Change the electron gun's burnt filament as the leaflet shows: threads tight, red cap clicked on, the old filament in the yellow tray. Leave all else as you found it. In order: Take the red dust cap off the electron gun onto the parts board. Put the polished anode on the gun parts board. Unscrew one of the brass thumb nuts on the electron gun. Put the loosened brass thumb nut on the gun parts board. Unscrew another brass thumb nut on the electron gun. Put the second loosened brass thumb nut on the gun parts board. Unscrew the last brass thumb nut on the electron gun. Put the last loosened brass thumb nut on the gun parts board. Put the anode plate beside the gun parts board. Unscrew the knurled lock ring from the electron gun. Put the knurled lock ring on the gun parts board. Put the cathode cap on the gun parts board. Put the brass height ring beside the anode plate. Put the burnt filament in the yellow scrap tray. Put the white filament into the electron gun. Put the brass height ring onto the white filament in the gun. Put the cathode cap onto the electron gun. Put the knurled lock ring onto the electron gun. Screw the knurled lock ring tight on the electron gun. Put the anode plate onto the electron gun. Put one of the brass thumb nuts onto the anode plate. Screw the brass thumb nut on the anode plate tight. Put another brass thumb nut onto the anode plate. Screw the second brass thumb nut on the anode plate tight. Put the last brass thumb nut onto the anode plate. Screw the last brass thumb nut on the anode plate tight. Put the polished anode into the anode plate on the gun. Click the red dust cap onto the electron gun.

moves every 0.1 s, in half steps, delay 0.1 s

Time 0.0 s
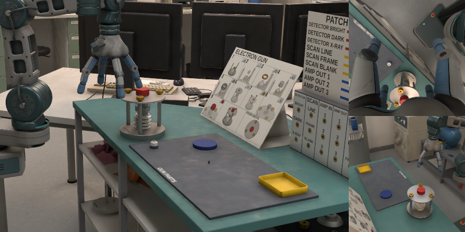C517 R450605656500600500457500590160t500407658i593500658m500593658r407500658e383549649

hold
R500494500
R500480500e500482498
R500466500e500464502
R500460500e499456504
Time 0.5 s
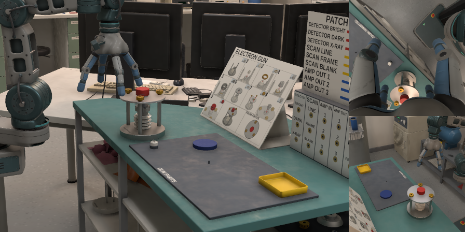C517 R450602656500600500457500590160t500407658i593500658m500593658r407500658e384547648

R500468500e500468502
R500484500e500484500
hold
hold
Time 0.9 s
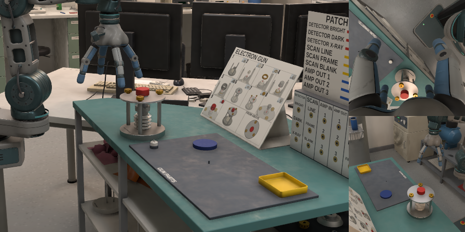C517 R450597656500600500457500590160t500407658i593500658m500593658r407500658e383541649

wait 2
B500500499
B501500495
B501500489
B502500483
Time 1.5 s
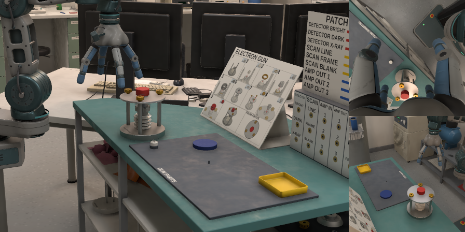C517 R450597656500600500458500591160t500407658i593500658m500593658r407500658e384541648

B503500477
R500500500 B503500472
B504500467
B505500462
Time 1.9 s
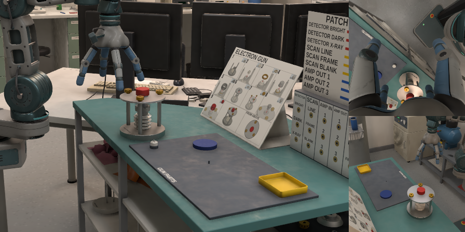C517 R451597648500600500464500593160t500407658i593500658m500593658r407500658e384541646

B505500457
R500500498 B505500453
B506500448
B507500444
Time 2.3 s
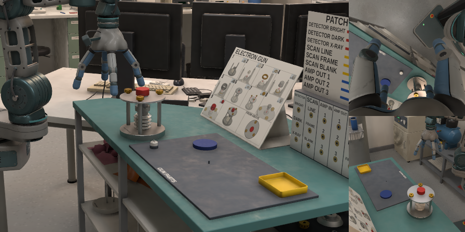C517 R451597633500600500478500597160t500407658i593500658m500593658r407500658e385541641

B507500440
B508499436
B508499432
B509499429
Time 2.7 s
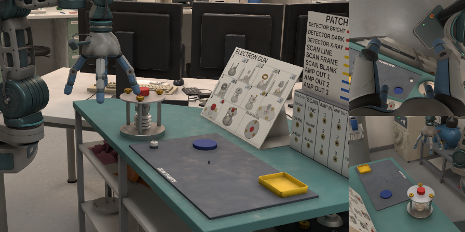C517 R448597612500600500497500600160t500407658i593500658m500593658r407500658e384541633

B509499427
B509499424
B509499421
B510499419
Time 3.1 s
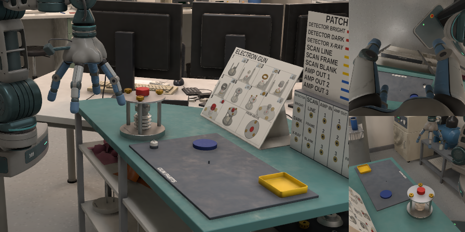C517 R439597589500600500519500598160t500407658i593500658m500593658r407500658e382541624

B510499418
B510499418
R498500500 B510499417
B510499416
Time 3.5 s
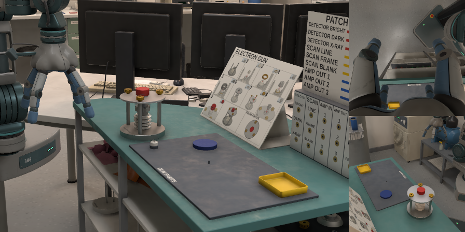C517 R424597567500600500544500590160t500407658i593500658m500593658r407500658e377541615

B510499415
B510499416
B510499417
B510499419
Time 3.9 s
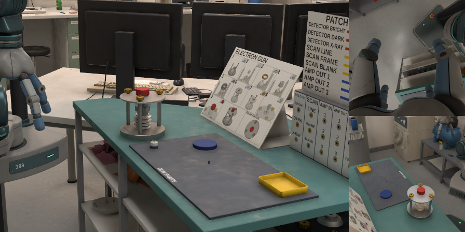C517 R403597549500600500565500576160t500407658i593500658m500593658r407500658e370541608

B509499420
B509499422
B509499424
B509499426
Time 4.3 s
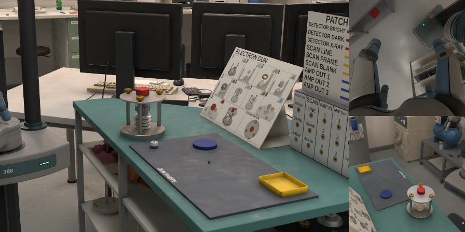C517 R379597537500600500582500557160t500407658i593500658m500593658r407500658e362541602

B508499429
R500498500 B508499432
B508499436
B507499440
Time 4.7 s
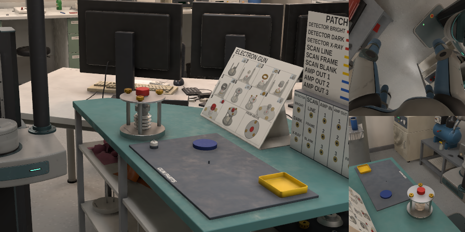C517 R356597532500600500593500538160t500407658i593500658m500593658r407500658e353541599

B506499444
B506499448
B506499452
B505499457
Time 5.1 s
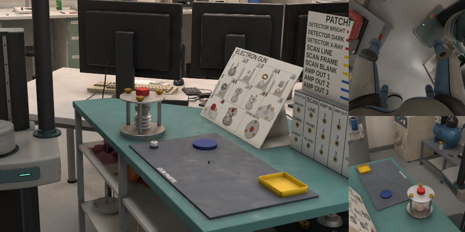C517 R338597532500600500598500522160t500407658i593500658m500593658r407500658e346541599

R502500500 B504499462
B504499467
B504499472
B503499478
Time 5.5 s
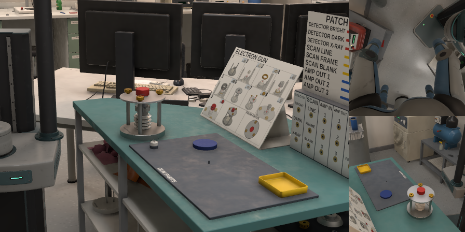C517 R326597533500600500599500510160t500407658i593500658m500593658r407500658e341541599

B501499483
R502498500 B501499488
B501499493
B504499502
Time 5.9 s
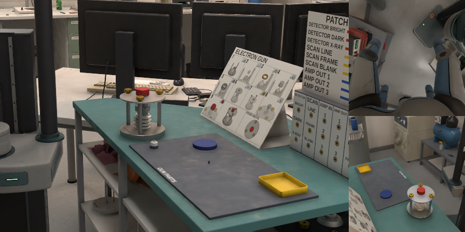C517 R321597534500600500600500506160t500407658i593500658m500593658r407500658e339541599

B515500515
B531500532
B543502548
R503502494 B549502555
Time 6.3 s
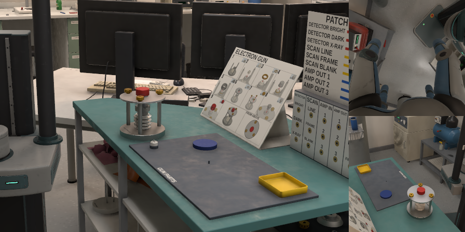C517 R326597523500600500599500510160t500407658i593500658m500593658r407500658e341541591

R504500501 B548503553
B541502545
B528502532
R497498504 B513501516
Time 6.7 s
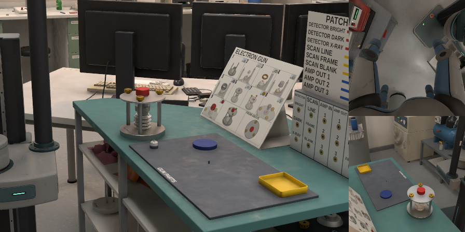C517 R345597499500600500597500524160t500407658i593500658m500593658r407500658e350541568

B503501508
R495498503 B501501507
R498500500 B502501515
B503501523
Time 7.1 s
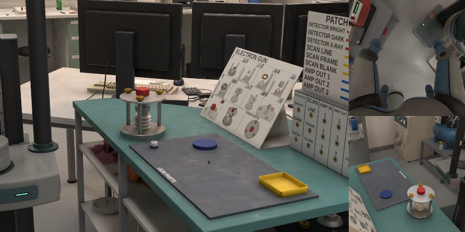C517 R349597497500600500596500527160t500407658i593500658m500593658r407500658e352541564

R502500500 B503501531
R502498500 B504501538
B505501544
R502500500 B506501550
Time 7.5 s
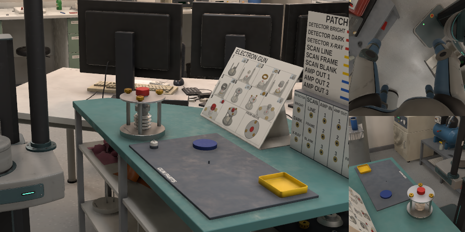C517 R362597495500600500593500537160t500407658i593500658m500593658r407500658e357541562

B506501555
B507501560
B508501565
B508501569
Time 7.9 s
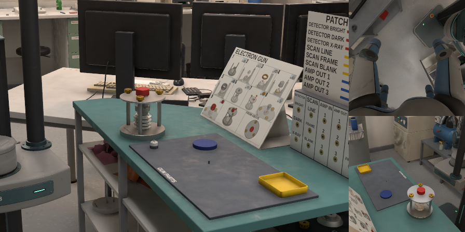C517 R383597493500600500585500553160t500407658i593500658m500593658r407500658e366541558

R502500500 B508502573
B508502576
B509502578
B509502579
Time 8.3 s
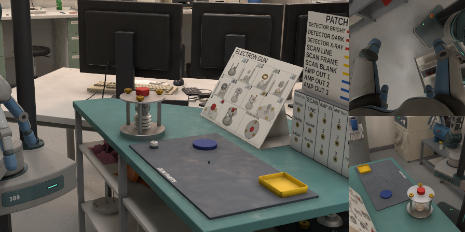C517 R411597496500600500570500571160t500407658i593500658m500593658r407500658e379541556

B509502580
B509502581
B510502581
B509502580
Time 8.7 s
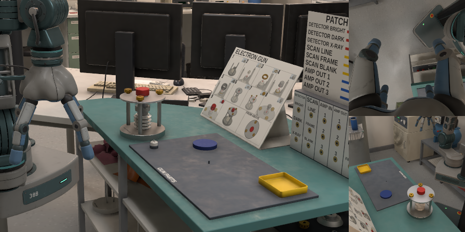C517 R440597507500600500550500587160t500407658i593500658m500593658r407500658e394541557

B509502579
B509502578
B508502575
B507502571
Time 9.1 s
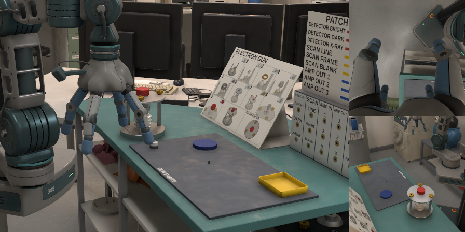C517 R464597525500600500527500596160t500407658i593500658m500593658r407500658e407541562

B507502569
B507502565
B506502560
B506502555
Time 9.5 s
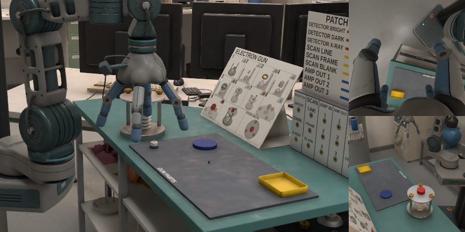C517 R481597544500600500507500600160t500407658i593500658m500593658r407500658e418541568

B505502550
B504502543
B503502537
R498500498 B503502532
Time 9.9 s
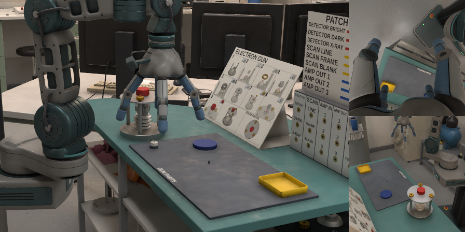C517 R490597559500600500492500600160t500407658i593500658m500593658r407500658e425541574

B502502526
B501502518
B501502511
R500500498
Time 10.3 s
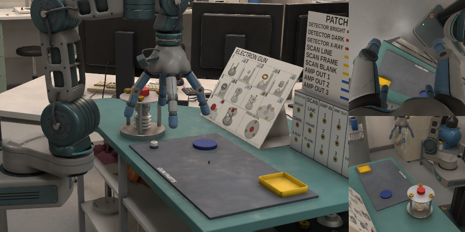C517 R494597566500600500485500599160t500407658i593500658m500593658r407500658e428541578

hold
hold
hold
hold
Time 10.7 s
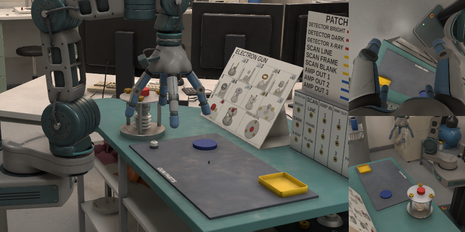C517 R494597566500600500485500599160t500407658i593500658m500593658r407500658e428541578

R496500524t500507500i493500500m500493500r507500500e494500499 B500500500
R493500543t500512500i488500500m500488500r512500500e490500496
R494500536t500511500e495500495
Rt500511499i489500499m500489499r511500499
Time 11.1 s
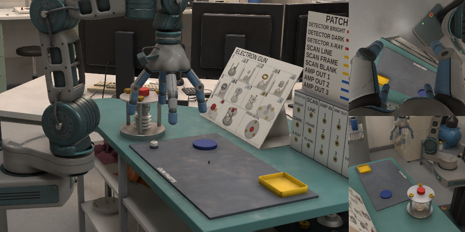C517 R493597572500600500485500599150t500416658i585500658m500585658r415500658e427541578

Rt500511500i489500500m500489500r511500500
Rt500511500i489500500m500489500r511500500
Rt500512500i488500500m500488500r512500500
Rt500512500i489500500m500489500r511500500
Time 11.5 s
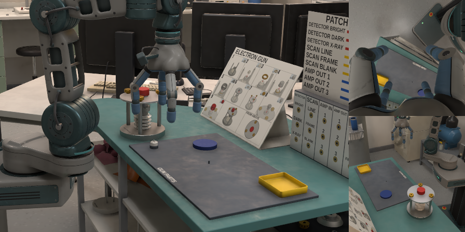C517 R493597573500600500485500599125t500429658i573500658m500573658r427500658e427541577

R500500500t500511500i489500500m500489500r511500500
Rt500512500i489500500m500489500r511500500
R500500502t500512500i489500500m500489500r511500500
R503500507t500512500i488500500m500488500r512500500
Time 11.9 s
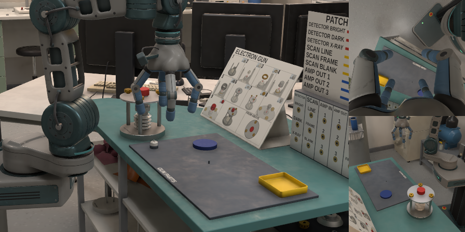C517 R493597573500600500485500599097t500443658i560500658m500560658r440500658e427541577

R511500518500502500500t500512500i488500500m500488500r512500500
R520502536500504500500t500512500i488500500m500488500r512500500
R530504554502508500500t500505500i488500500m500488500r512500500
R537504573502510500500t500506500i494500500m500494500r506500500
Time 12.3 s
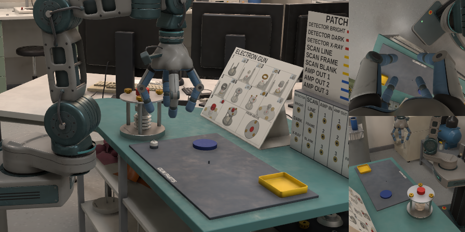C517 R496597578500600500487500599069t500458658i546500658m500546658r454500658e429541579

R540504592502510500500t500503500i494500500m500494500r506500500e535498534
R541504610502510500500t500505499i493500498m500493498r507500498e539500547
R538506628502512500500t500501500i498500500m500498500r502500500e540500553
R531508643502516500500i498500500m500498500r502500500e539500561
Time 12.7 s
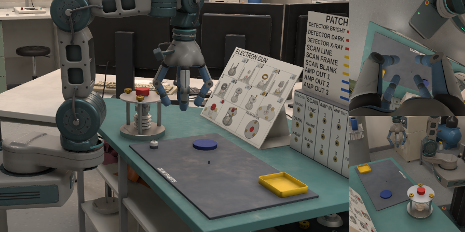C517 R504598598499600502495498600057t500463657i538500657m500538657r462500657e436540585

R521508655500516500500e533500568
R509508668500516500500e528500578
R494510673500516500500e523500585
R479510675500518500500e514500589
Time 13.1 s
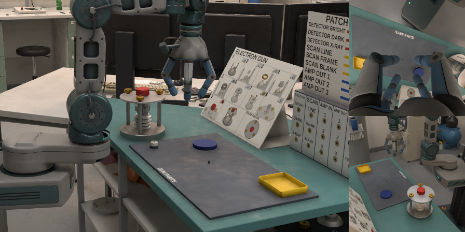C517 R508601632498600502507498600057t500462658i538500658m500538658r462500658e444541600

R463512676500518500500e505502592
R450512670500516498500e495502590
R437514660500514498500e486504587
R427514646500514498500e478504584
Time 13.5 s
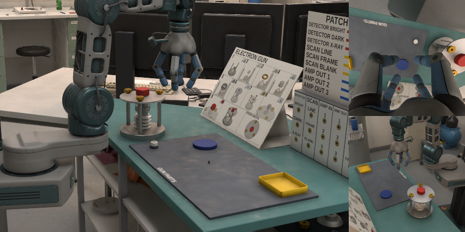C517 R499603668498600501520499598057t500462658i538500658m500538658r462500658e446541619

R421512633500514498500e473504577
R420510615500512498500e469502568
R426510595500510498500e468502560
R432510578500510498500e472502548
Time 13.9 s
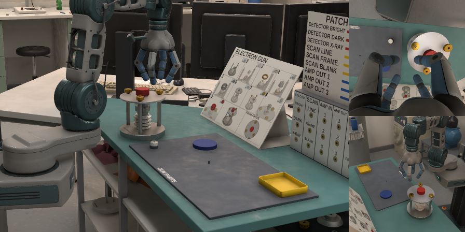C517 R483606695499600500529500596057t500462658i538500658m500538658r462500658e440542636

R444508560500508500500e475502539
R457504542500504500500e481502527
R474502524500502498500
R488502510
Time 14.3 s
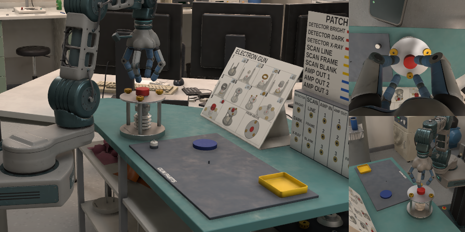C517 R472607707500600500534500594057t500462658i538500658m500538658r462500658e435542645

R498500502
hold
hold
R502506502
R503514505
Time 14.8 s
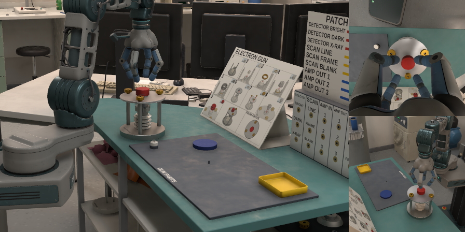C517 R471607707500600500534500594057t500462658i538500658m500538658r462500658e434542645

R505522507
R505524507
R503516505
hold
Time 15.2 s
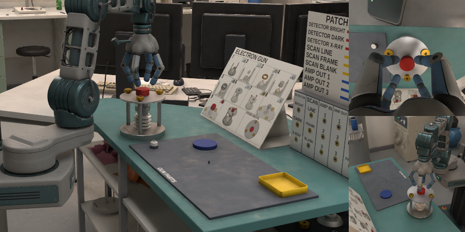C517 R472612709500600500534500594057t500462658i538500658m500538658r462500658e435543647

hold
hold
R500524500
R500546500
R500544498
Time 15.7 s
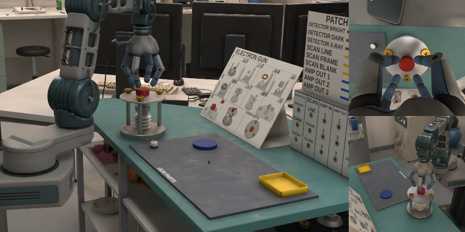C517 R472614709500600500534500594057t500462658i538500658m500538658r462500658e435543647

R500526498
hold
R500502500
hold
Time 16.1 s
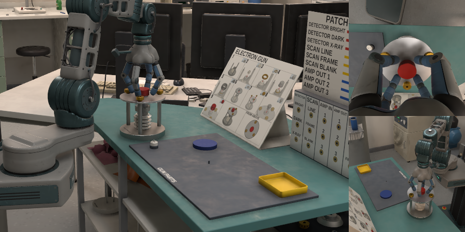C517 R472620709500600500534500594057t500462658i538500658m500538658r462500658e436543647

hold
Rt500512500i488500500m500488500r512500500
R500500500500498500500
Rt500509500i491500500m500491500r509500500
Rt500505497i492500496m500492496r508500496
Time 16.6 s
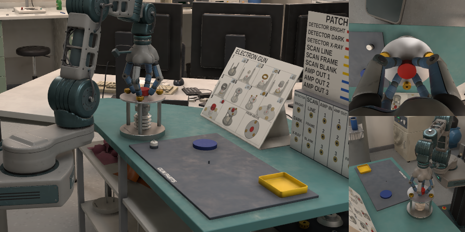C517 R472620709500600500533500594042t500470658i531500658m500531658r470500658e436543647

Rt500512493i481500490m500480490r519500490
Rt500519490i470500484m500470484r529500484
Ri471500485m500471485
R500494500
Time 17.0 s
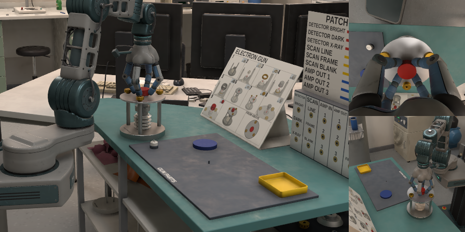C517 R472621709500600500533500594039t500471657i529500657m500529657r471500657e436543648

R500486500
R501474496
R501464492
R510462475
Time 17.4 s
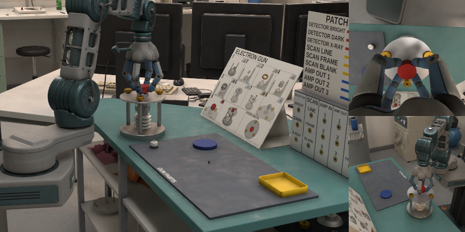C517 R472617709500600500533500594039t500471656i529500657m500529657r471500657e435543647

R523472447
R536486419
R542496402
R543504396
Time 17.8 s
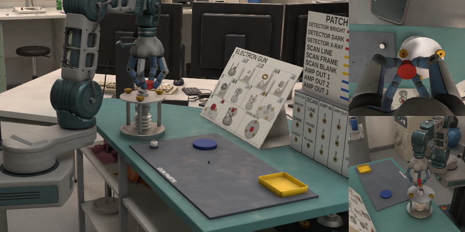C517 R478612696500600500533499594039t500471656i529500657m500529657r471500657e435542639

R544508394
R543522398
R540542405
R536562417
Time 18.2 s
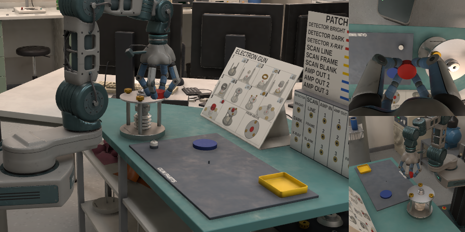C517 R487616674500600501533499594039t500471656i529500657m500529657r471500657e435540626

R530578426
R527588434
R526592437
R521590449
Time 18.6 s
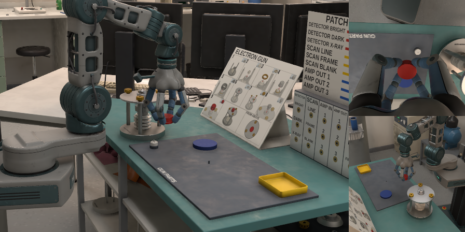C517 R493633659500600500533500594039t500471656i529500657m500529657r471500657e438540621

R513584468
R507574485
R503560494
R500540498
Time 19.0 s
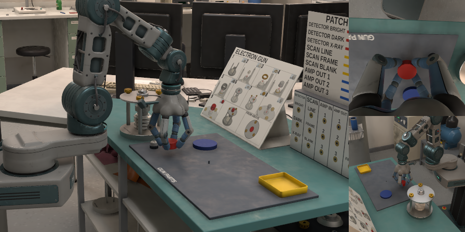C517 R496650653500600500533500594039t500471656i529500657m500529657r471500657e446541622

R500522500
R500510502
hold
hold
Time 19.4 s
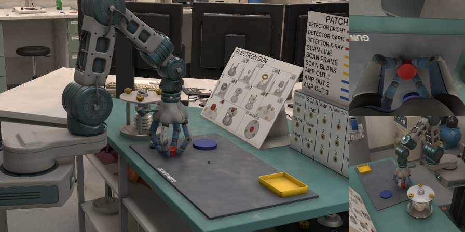C517 R496654653500600500533500594039t500471656i529500657m500529657r471500657e449542624

hold
Rt500509497i485500494m500485494r514500494
Rt500501500i499500500m500501500r499500500
Rt500498500i502500500m500502500r498500500
Rt500496500i504500500m500504500r496500500
Rt500493500i507500500m500506500r494500500
Rt500493500i507500500m500507500r493500500
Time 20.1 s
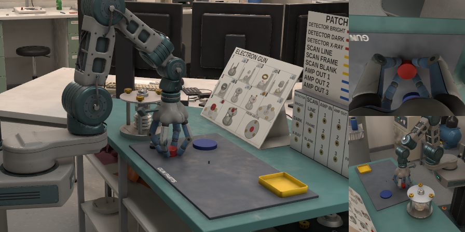C517 R496654653500600500533500594044t500468657i532500657m500532657r468500657e449542624

Rt500496500i505500500m500505500r495500500
Ri502500500m500502500
R500492500
R500478500
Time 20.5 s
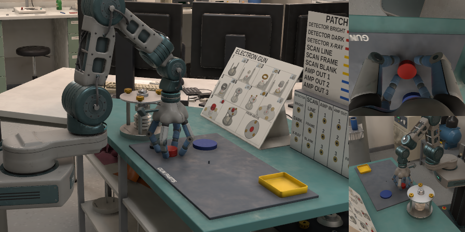C517 R496654653500600500533500594057t500462657i538500657m500538657r462500657e449542624

R498456500
R497436504
R493420517
R483408540
